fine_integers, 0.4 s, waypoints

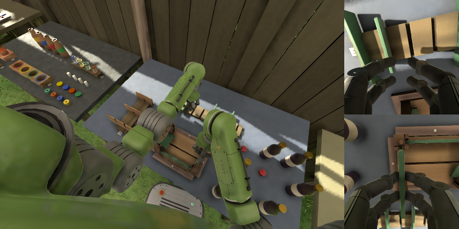R 332 -47 159, 1 0 -100, 20 98 0, 1, tips 18 -8 146, 18 9 146, -18 9 146, -18 -8 146. L 595 86 88, -1 0 -100, -42 -91 1, 18, tips 19 17 147, 18 -17 146, -18 -17 146, -18 17 147. Base. Camera 97 21 793, 49 16 -85, 32 -95 0
33188,-4683,15859,3146,31190,51,149,1849,-802,14624,1843,946,14629,-1842,949,14580,-1842,-820,14558,59474,8591,8846,30646,-6735,-160,1758,1851,1695,14670,1842,-1663,14617,-1842,-1698,14631,-1842,1702,14684,0,0,0

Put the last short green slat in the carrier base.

32930,-4496,15403,3155,31260,111,0,1848,1476,13333,1842,-2426,12539,-1842,-2053,12779,-1842,2081,12853,64549,10168,7886,31208,-3270,21,1760,1852,1703,14669,1842,-1652,14622,-1842,-1708,14626,-1842,1710,14680,6,1,0
